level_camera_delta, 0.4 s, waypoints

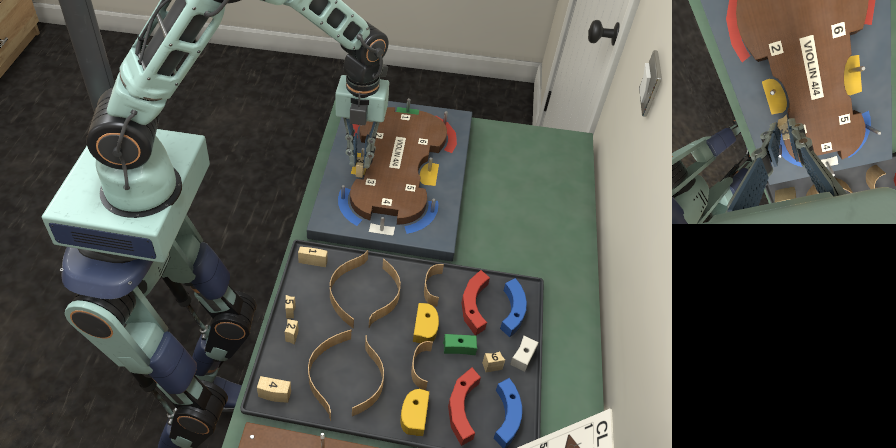R 51 1049 1118, 0 100 0, 98 0 -19, 16. Base. Camera 1150, 0 75 66, 100 0 0

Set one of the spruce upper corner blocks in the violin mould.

R500510500500500500492 B500500500
